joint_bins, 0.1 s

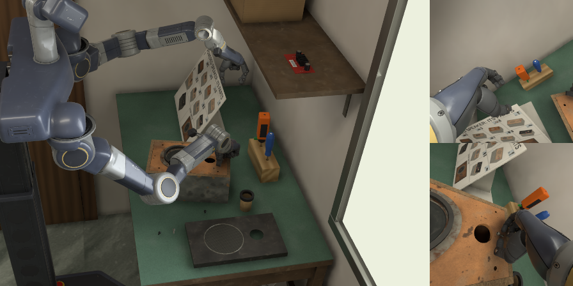R joints -7 51 -49 49 46 -50 -17, 585 118 126, 2 3 -100, 58 81 4, 8, tips 17 30 106, 18 64 108, 6 43 74, -10 40 66, -21 39 59. L joints 45 80 -65 70 59 -74 18, 650 308 353, 0 0 -100, -100 1 0, 52, tips 15 -13 125, 24 -80 125, 6 -80 126, -10 -40 66, -21 -39 59. Torso joints 701. Base. Camera 156 -1340 1415, 20 76 -62, 97 -22 6

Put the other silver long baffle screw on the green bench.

128 128 128 129 128 128 128 3 128 128 128 128 128 128 128 128 128 128 128 128 128 128 128 128 128 128 128 128 128 128 140 128 128 128 128 128 128 128 128 128 128 128 128 128 128 128 128 128 128 128
